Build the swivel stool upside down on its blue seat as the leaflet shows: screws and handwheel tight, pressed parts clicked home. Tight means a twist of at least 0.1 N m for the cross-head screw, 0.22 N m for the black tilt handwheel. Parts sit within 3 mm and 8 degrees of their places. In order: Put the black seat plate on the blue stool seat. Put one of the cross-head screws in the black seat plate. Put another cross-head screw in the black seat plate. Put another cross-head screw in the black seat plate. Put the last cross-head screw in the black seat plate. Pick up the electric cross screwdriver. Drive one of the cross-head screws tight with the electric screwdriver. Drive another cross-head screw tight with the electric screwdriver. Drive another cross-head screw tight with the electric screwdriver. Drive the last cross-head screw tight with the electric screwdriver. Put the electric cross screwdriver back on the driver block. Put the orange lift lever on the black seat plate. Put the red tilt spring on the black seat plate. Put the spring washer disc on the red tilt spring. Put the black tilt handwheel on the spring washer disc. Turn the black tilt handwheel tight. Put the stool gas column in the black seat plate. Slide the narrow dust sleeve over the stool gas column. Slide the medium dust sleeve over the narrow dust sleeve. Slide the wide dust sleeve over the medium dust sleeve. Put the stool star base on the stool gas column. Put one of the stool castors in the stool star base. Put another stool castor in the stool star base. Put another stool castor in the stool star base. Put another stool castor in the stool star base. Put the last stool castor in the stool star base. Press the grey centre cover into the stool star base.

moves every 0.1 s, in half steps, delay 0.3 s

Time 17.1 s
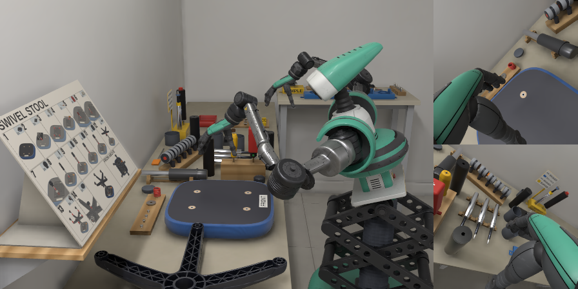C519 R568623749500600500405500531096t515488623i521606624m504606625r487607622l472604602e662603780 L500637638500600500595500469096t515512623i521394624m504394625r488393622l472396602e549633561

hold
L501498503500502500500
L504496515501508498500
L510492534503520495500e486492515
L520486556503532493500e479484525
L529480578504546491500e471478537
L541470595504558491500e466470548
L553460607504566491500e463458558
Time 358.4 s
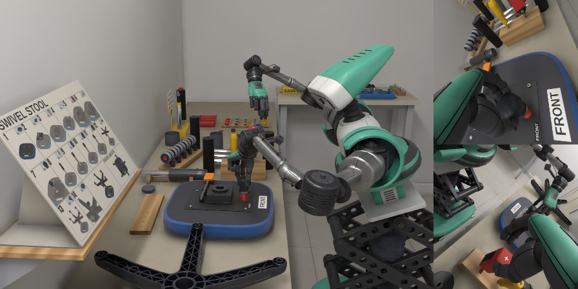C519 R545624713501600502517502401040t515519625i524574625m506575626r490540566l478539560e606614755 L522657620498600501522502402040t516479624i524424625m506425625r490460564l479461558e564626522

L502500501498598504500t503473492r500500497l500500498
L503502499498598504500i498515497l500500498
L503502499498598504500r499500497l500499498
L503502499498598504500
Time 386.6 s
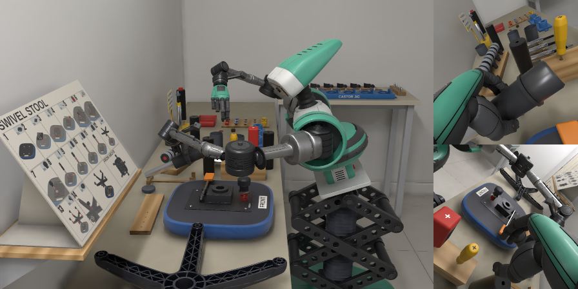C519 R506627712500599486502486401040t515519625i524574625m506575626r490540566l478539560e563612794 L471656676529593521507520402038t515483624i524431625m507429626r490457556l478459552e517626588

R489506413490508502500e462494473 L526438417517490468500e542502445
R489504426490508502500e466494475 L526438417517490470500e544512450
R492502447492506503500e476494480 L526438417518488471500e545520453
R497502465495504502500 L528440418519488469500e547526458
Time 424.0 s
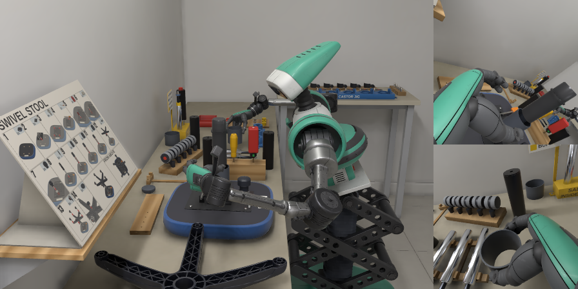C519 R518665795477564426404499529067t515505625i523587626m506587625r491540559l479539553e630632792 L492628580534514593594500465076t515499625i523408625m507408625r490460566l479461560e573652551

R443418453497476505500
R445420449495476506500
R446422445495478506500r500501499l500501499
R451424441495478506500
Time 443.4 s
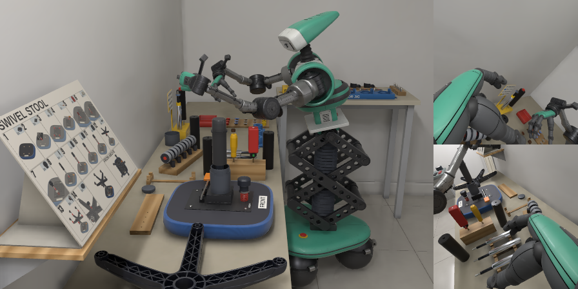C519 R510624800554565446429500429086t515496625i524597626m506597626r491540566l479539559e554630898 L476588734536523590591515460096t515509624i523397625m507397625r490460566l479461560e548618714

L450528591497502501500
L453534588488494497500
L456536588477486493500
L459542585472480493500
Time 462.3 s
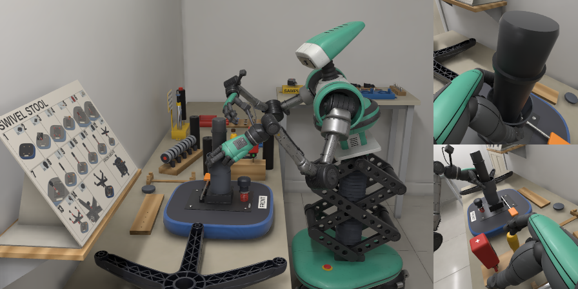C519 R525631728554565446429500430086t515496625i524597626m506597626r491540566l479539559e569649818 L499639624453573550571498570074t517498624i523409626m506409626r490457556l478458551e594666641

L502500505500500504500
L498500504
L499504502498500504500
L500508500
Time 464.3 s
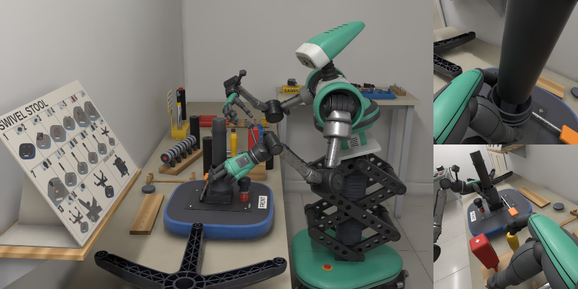C519 R525631728554565446429500430086t515496625i524597626m506597626r491540566l479539559e569649818 L500655624449571550571502570074t515498624i523409626m506409626r490457556l478458551e602674649

hold
hold
L500504500
L499508502
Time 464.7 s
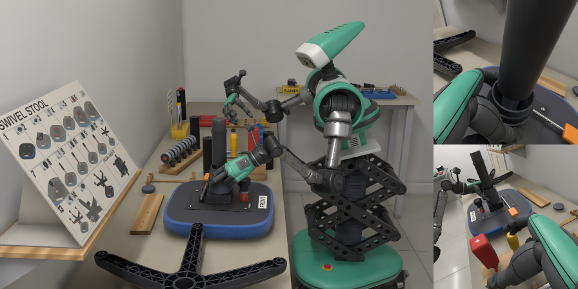C519 R525631728554565446429500430086t515496625i524597626m506597626r491540566l479539559e569649818 L500657623450571549571502570074t515498624i523409626m506409626r490457556l478458551e602674650

L499510502
L500510500
L500498500
hold
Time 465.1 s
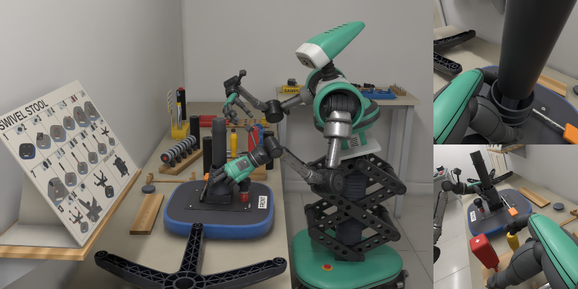C519 R525631728554565446429500430086t515496625i524597626m506597626r491540566l479539559e569649818 L500657623450571549571502570074t516498624i523409626m506409626r490457556l478458551e603675650

Lt497489500
hold
hold
hold
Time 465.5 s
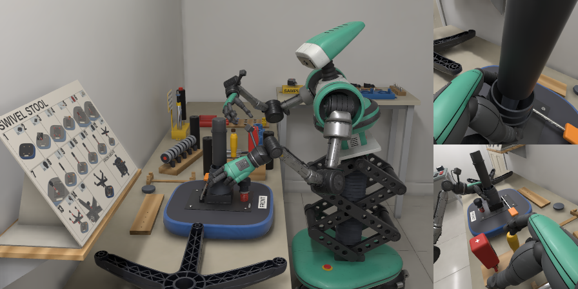C519 R525631728554564446429500430086t515496625i524597626m506597626r491540566l479539559e569649818 L500657623450571549571502570074t516498624i523409626m507409626r490457556l478458551e603674650

Lt500493501i500504500m500504500
L502500501t500498500i500501500m500501500
Lt500501500i500499500m500499500
Lt500501500i500498500m500498500
Lt500502500i500497500m500498500
Lt500502500i500497500m500497500
Lt500508500i500492500m500492500r500501502l500501501
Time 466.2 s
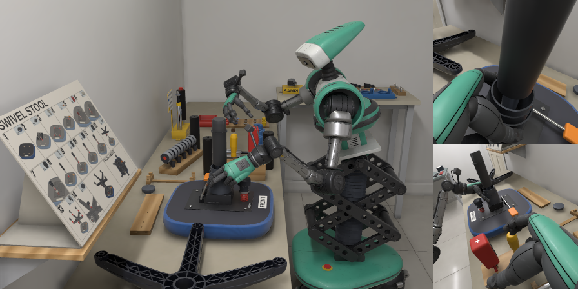C519 R525631728554565446429500430086t515496625i524597626m506597626r491540566l479539559e569649818 L500657624450571549571502570076t515499624i523408626m507408626r490457556l478458551e603675650

Lr500502504l500501503
Li500495499r500501503l500501503
Lt500501500i500499500r500501506l501502506
Lr500501505l500500503
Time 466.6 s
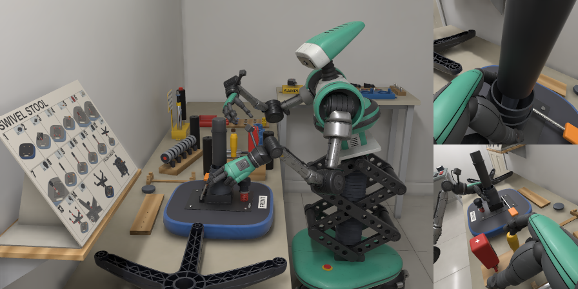C519 R525631728554565446429500430086t515496625i524597626m506597626r491540566l479539559e569649818 L500657624450571549571502570084t515503624i523403626m507404626r490457556l478458551e603675650

Lr500501505l500500503
L501498498l500500502
Lr500500502l501501503
hold
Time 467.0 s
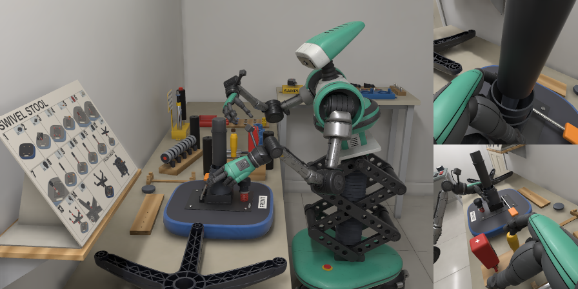C519 R525631728554565446429500430086t515496625i524597626m506597626r491540566l479539559e569649818 L500657624450571549571502570094t515508624i523398626m507399626r490459563l478461557e603675650

hold
L504494497
L511482492
L517470484
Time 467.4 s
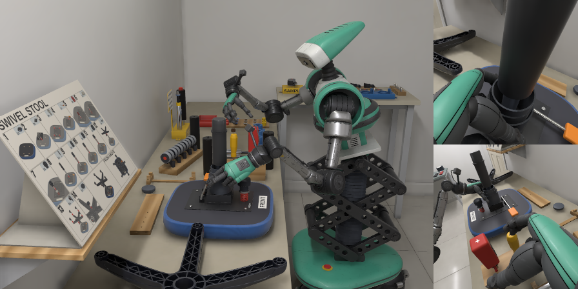C519 R525631728554565446429500430086t515496625i524597626m506597626r491540566l479539559e569649818 L500657623450571549571502570094t515508624i523399626m507399626r490460566l479461560e603675650

L523460475
L526456475
L524460478
L516472485
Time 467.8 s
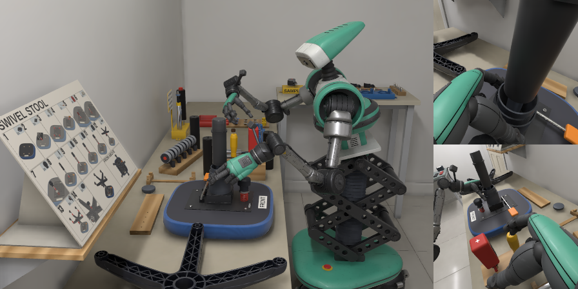C519 R525631728554564446429500430086t515496625i524597626m506597626r491540566l479539559e569649818 L503653621450571549571502570094t515508624i523399626m507399626r490460566l479461560e602674648

L508486493
hold
hold
R495482496504504502500 Li500498500
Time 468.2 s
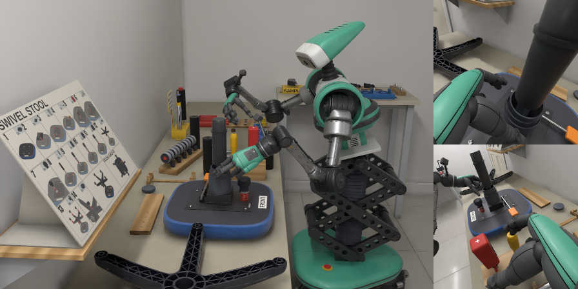C519 R525631728554565446429500430086t515496625i524597626m506597626r491540566l479539559e569649818 L507646617450571549571502570094t515508624i523399626m507399626r490460566l479461560e602671644

R489460490509510504500t500504500i499496500m500496500 Lt500494500i500504500m500506500
R484434483517516506500 Lt500489500i500509500m500510500
R477416478522520506500i500496500
R473404474525522508500t500503500i500497500m500496500 Lt500497499
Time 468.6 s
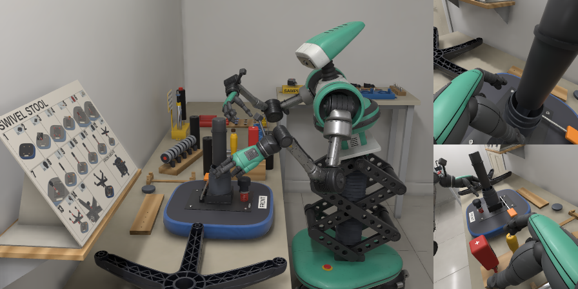C519 R524629728552566446428501431086t515496625i524597626m506597626r491540566l479539559e568648818 L507646617450571549571502570094t515508624i523398626m507399626r490460566l479461560e602671644

R471398473526524510500t500501500i501500500m500500499e462374477 Lt500499500i500494499
R473396474526524510500t500505500i500498500m500498499r500500499l500500499e473366474 Lt500493500i500499500m500504499r500500499l500500499
R472398475524524509500t500502500m500498500r499500500l500501500e483376456 Lt500499500i500503499m500501499r499500500l500500499
R476408475523524509500t500503500m500497500e494392448 Lt500495500i500503500m500501500
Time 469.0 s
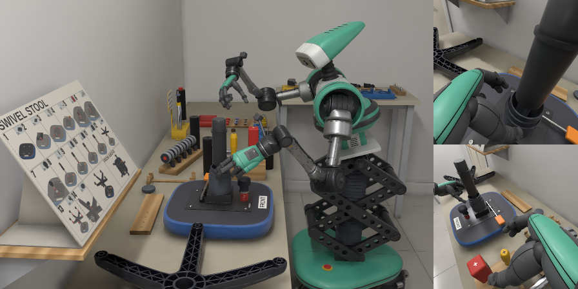C519 R519611723541577451418507443076t515501625i524592626m506592626r491540566l479539559e559632813 L507646617450571549571502570075t515498624i523408626m507409626r490460566l479461560e602671644

R479422479520520510500t500500499m500499500l500500501 Lt500503500i501503500m500498501r500500501l500500501
R484442483514514507500t500504500i500498500m500498500
R490462489509510504500t500499500i500500499m501500500 Li500502500m500499500
R495480496505506503500i500501500
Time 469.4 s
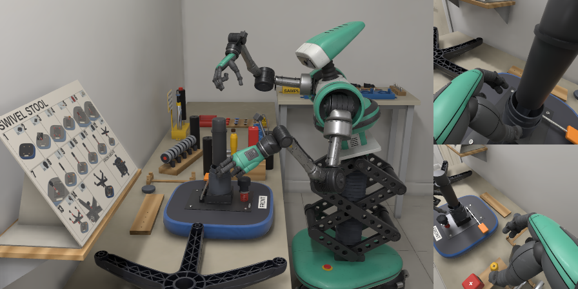C519 R513591718528587459409510460071t515504625i524590626m506590625r490540566l479539559e555605804 L507646617450571549571502570070t515494624i523408626m507411625r490460566l479461559e602671644

Ri500501500m500501500
hold
hold
hold
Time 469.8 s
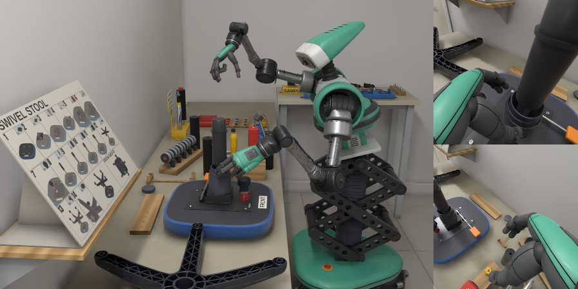C519 R510584716523590464406510466071t515504625i524590625m507590625r490540566l479539560e557594797 L507646617450571549571502570072t515497624i524410626m507409625r490460567l479461560e602670644

B500503500
B500507500
B500512500
R500500496 B500517500
B500523500
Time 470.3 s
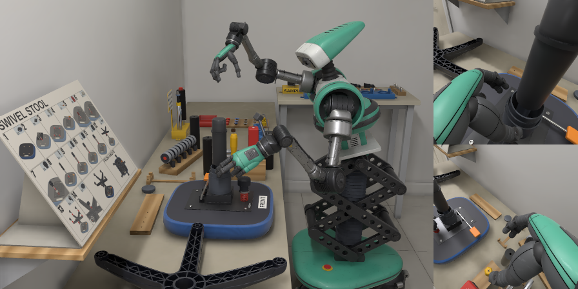C519 R510584716523590463406510466071t515504625i524590625m506590625r490540566l479539560e557594797 L507646616450571549571502570072t515497624i523410626m507409625r490460567l479461560e602670644

B500528500
B500532500
B500536500
B499540500
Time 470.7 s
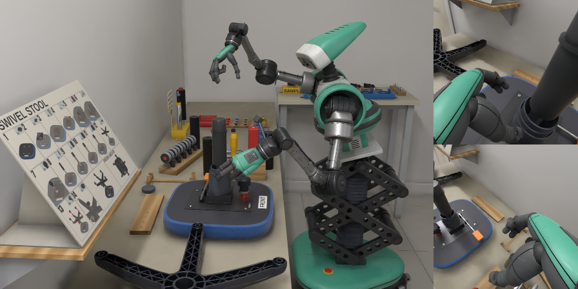C519 R510584708523590463406510466071t515504625i524590625m506590625r490540566l479539560e556594790 L506646608450571549571502570072t515497624i523410626m507409625r490460567l479461560e601670637

B499544500
B500547500
B500551500
B500554500
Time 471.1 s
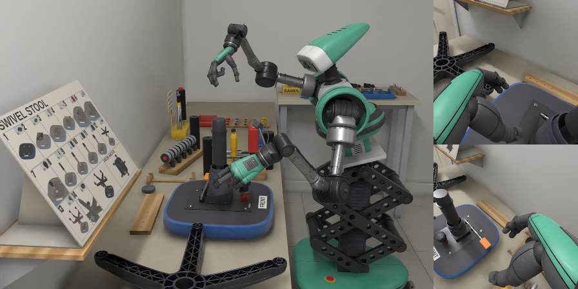C519 R508584692523590463406510466071t515504625i524590625m506590625r490540566l479539560e555594775 L505646592450571549571502570072t515497624i523410626m507409625r490460567l479461560e600670621

B500557500
B500559501
B499560501
B499562500
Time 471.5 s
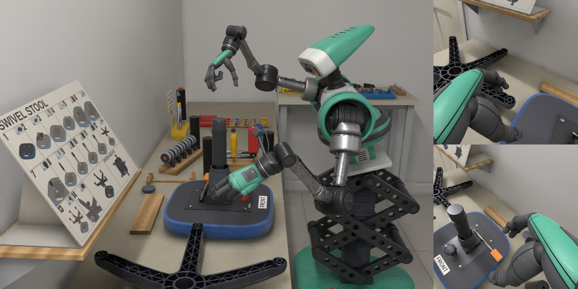C519 R506584669523590463406510466071t515504625i524590625m506590625r490540566l479539560e553594753 L503646570450571549571502570072t515497624i523410626m507409625r490460567l479461560e598670600

B500563500
B500564500
B500564500
B500564500
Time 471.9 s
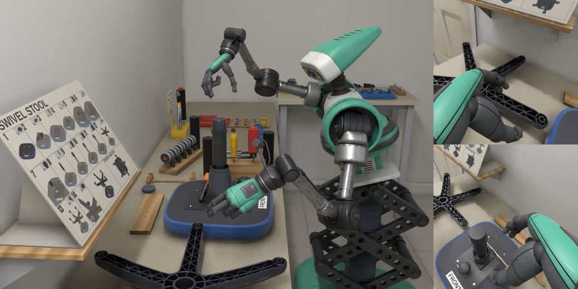C519 R504584643523590463406510466071t515504625i524590625m506590625r490540566l479539560e550594727 L501646543450571549571502570072t515497624i523410626m507409625r490460567l479461560e596670574

B500563500
B499562500
B499560500
B500558501
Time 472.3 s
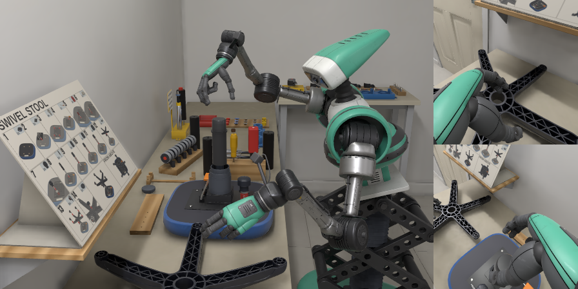C519 R501584615523590464406510466071t515504625i524590625m506590625r490540566l479539560e548594700 L498646516450571549571502570072t515497624i523410626m507409625r490460567l479461560e593670546

B500556501
B500554500
B500551500
B500548500
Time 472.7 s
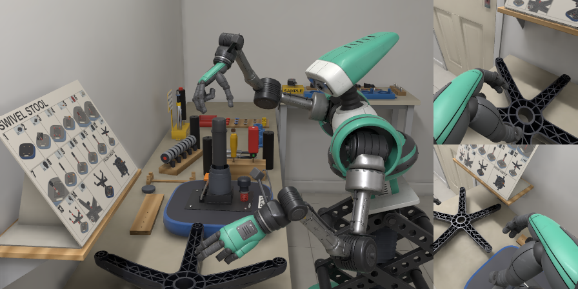C519 R499584589523590464407510466071t515504625i524590625m506590625r490540566l479539560e546594674 L496646490450571549571502570072t515497624i523410626m507409625r490460567l479461560e591670520

B499544500
B499540500
B500535500
B500531500
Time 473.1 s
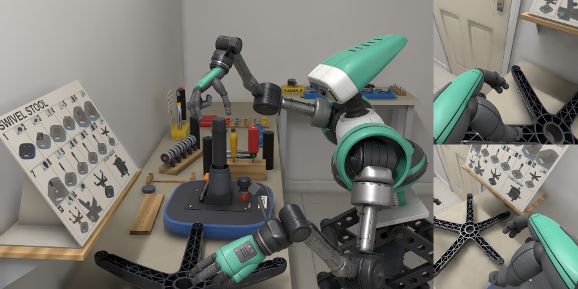C519 R497584567523590464407510466071t515504625i524590625m506590625r490540566l479539560e543594651 L494646468450571549571502570072t515497624i523410626m507409625r490460567l479461560e589670498

B500527500
B500522500
B500517500
B500512500
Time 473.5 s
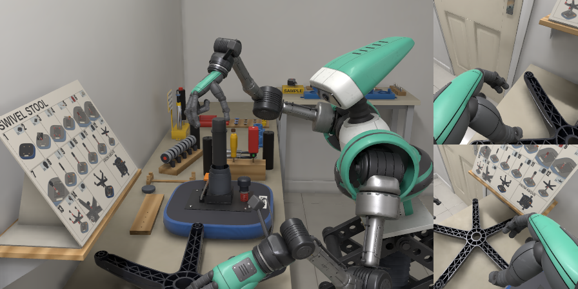C519 R496584553523590464407510466071t515504625i524590625m506590625r490540566l479539560e542594636 L493646453450571549571502570072t515497624i523410626m507409625r490460567l479461560e588670483

B500507500
hold
hold
R498516499502502501500 L497500505497504501500
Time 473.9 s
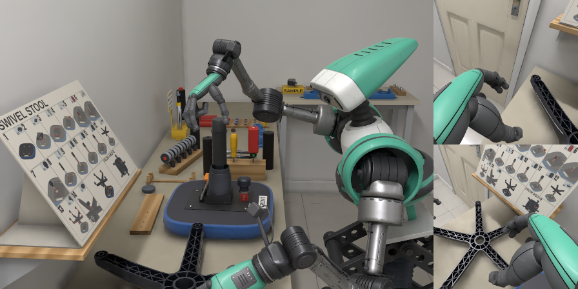C519 R495584546523590464407510466071t515504625i524590625m506590625r490540566l479539560e542594628 L492646447450571549571502570072t515497624i523410626m507409625r490460567l479461560e587670475

R494538495505506503500 L489504508494510499500
R489564490510510503500 L481510513489518499500
R485584489513512504500 L475512519485526499500
R484598488515514505500 L474512523483528498500
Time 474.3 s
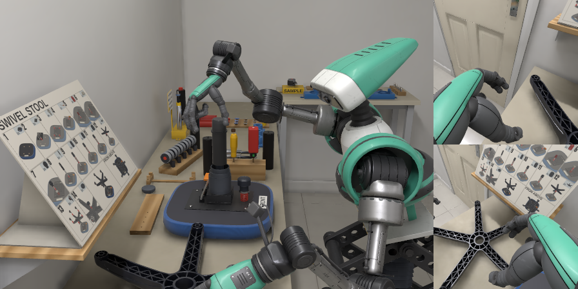C519 R495587546522591464406510467071t515504625i524590625m506590625r490540566l479539560e541594628 L492646447451572549573503569072t515497624i523410626m507409625r490460567l479461560e587670474

R483600485514514507500 L473514525483530498500
R484602483514514507500e496532498 L471514524482530500500
R485602484515514505500 L471514524482530500500
R483602485515514505500 L471514524480530499500
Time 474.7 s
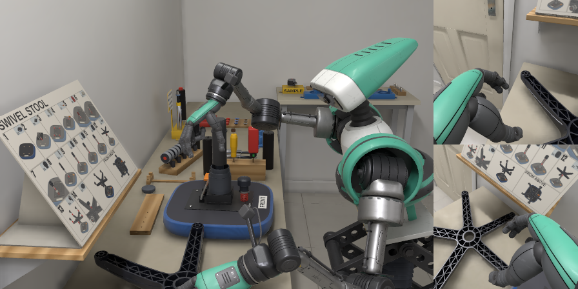C519 R491605544516595471403509477072t515504625i524590625m506590625r490540566l479539560e540602628 L487649451461578549584509553072t515497624i523410626m507409625r490460567l479461560e585668472

R483602485515514505500 L473514525481530498500
R483604485517516506500e501524480 L473514525483530498500
R484602483516516508500e500506476 L471514524482530500500
R483600485514514507500e501500474 L470514526482530500500
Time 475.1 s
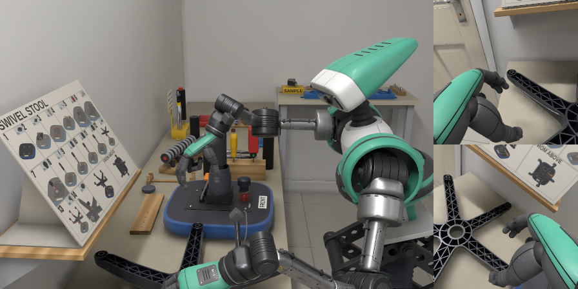C519 R487628540510598481401507488072t515504625i524590625m506590625r490540566l479539560e539609627 L481653457472585545594514531072t515497624i523410626m507409625r490460567l479461560e582664469

R484600488514514507500e503512466 L472512526482528500500
R483594490513514504500e504524460 L472514526482528500500
R485580489512512503500 L473514525482530500500
R491558491509508504500 L472514526483530498500
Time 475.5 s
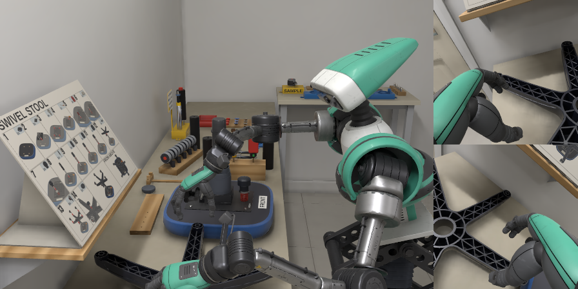C519 R483650538504600491400504500072t515504625i524590625m506590625r490540566l479539560e539612621 L475656462483591538598516506072t515497624i523410626m507409625r490460567l479461560e577660466

R496536494506504505500 L472512526483530498500
R499516497 L474514527480530499500
R500504500500502500500 L474514527480530499500
R500500500 L472516526482530500500
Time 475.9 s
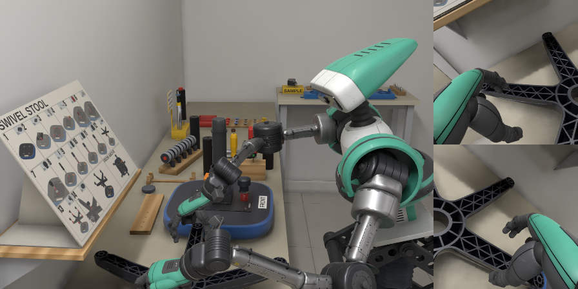C519 R480666536500600499400501508072t515504625i524590625m506590625r490540566l479539560e540617613 L469660467491595529597514482072t515497624i523410626m507409625r490460567l479461560e570655466

L472516526483530498500
L474516527483530498500
L474512525482528500500
L477512525484526501500
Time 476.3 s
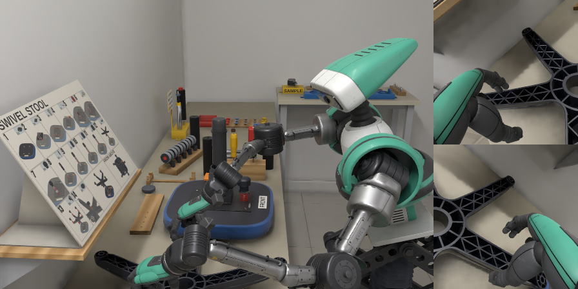C519 R480667535500600500400500509072t515504625i524590625m506590625r490540566l479539560e541618612 L463663472497599516591510459072t515497624i523410626m507409625r490460567l479461560e562650468

L479512521487522500500
L486510515489516499500
L491504509494512499500
L496500505
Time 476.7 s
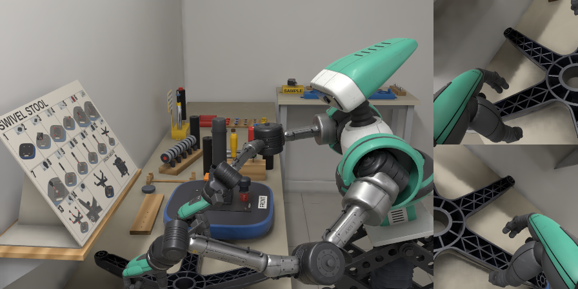C519 R480667535500600500400500509072t515504625i524590625m506590625r490540566l479539560e541618612 L458666477500600504580503440072t515497624i523410626m507409625r490460567l479461560e554646472

hold
hold
hold
R500512500t500504500i500495500m500495500 L498512504t500495500i500503500m500505500
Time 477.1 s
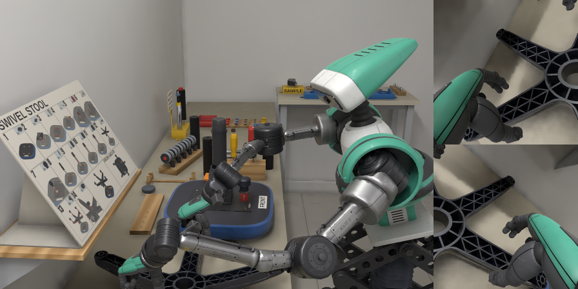C519 R480667535500600500400500509072t515504625i524590625m506590625r490540566l479539560e541618612 L456667479500600500576500434072t515497624i523410626m507409625r490460567l479461560e551643474

R500526500 L497526507
R500536500i500495500m500495500 L495534506499502502500i500503500m500505500
R500536500502500501500t500504500i500497500m500497500 L496532505t500497500i500504500m500503500
R503534499 L498532504
R503530499t500501500 L499530502t500498500i500500499m500502500r500500499l500500499
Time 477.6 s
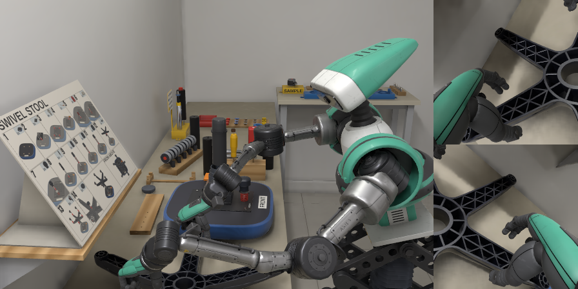C519 R480670535500600500400500509066t515506625i524587625m506587625r490540566l479539560e541620611 L456670479500600500576500435066t515493624i523412626m507413625r490460567l479461560e551644475

R500526500t500502500i500498500m500498500 L500526500t500493500i500502500m500504500r500500498l500500498
R499522502t500501500i499500500m500499500 L500520500t500499500i500501500m500501500r500500499l501500500
R500512500i500501500 L502512501t500501500
Ri500501500m500501500 Lm500498500r500500501
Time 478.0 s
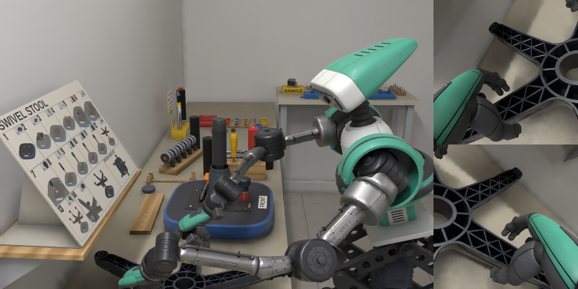C519 R480678535500600500400500509059t515509625i524584625m506584625r490540566l479539560e542623611 L455677480500600500575500434060t515491624i523415626m507416625r490460566l478461560e551647476

hold
hold
R501502503t500502500i500497500m500497500 L500500500t500497500i500503500m500503500
R499504502t500504500i500495500m500495500 L500502500t500495500i500505500m500505500
